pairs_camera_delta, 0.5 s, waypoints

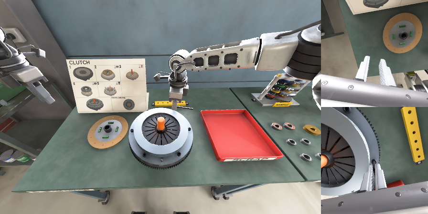R 66 -4 505, 0 71 71, 17 -70 69, 5. L -419 -29 393, 0 71 70, 94 24 -25, 24. Base. Head 0 45. Camera 490, 0 -71 -71

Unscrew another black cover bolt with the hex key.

R: position x=-4 y=-4 z=+4 rotation rx=-0.1 ry=-47.0 rz=-46.6 grip=-5 | L: position x=+0 y=+0 z=+0 | base forward=+0 left=+0 turn_left=+0.0
